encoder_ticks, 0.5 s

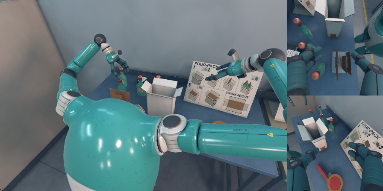R joints 95 116 -69 106 -34 64 -142, 419 -343 1219, 43 64 -64, 86 -50 8, 76, tips 0 -51 146, 12 42 147, -12 42 147. L joints 68 65 -19 105 -65 100 -120, 408 182 1134, -6 -55 -83, -100 3 5, 77, tips 0 51 146, 12 -42 147, -12 -42 147. Torso joints 476. Base. Camera -282 -277 1624, 69 32 -64, 38 -92 -5
3130,3365,1266,3251,1667,2778,438,76,0,-51,146,12,42,147,-12,42,147,2818,2787,1833,3245,1310,3187,679,77,0,51,146,12,-42,147,-12,-42,147,476,0,0,2048

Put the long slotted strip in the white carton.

3098,3301,1216,3209,1733,2662,413,51,0,-38,146,12,31,147,-12,31,147,2907,2864,1597,3373,1202,3204,731,39,0,33,146,12,-19,147,-12,-19,147,476,0,0,2048
